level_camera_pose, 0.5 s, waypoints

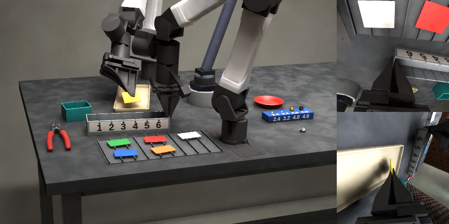R -91 473 1514, 1 67 -75, 35 -70 -62, 1. L 12 488 1345, -3 99 10, -98 -1 -20, 1. Camera 513, 1 33 94, 100 -3 0
R477618628501567425535430438001 L503622586497599510402499480001

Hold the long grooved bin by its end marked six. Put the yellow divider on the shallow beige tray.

R478621628509561422533424444000 L503622586497599510402499480000
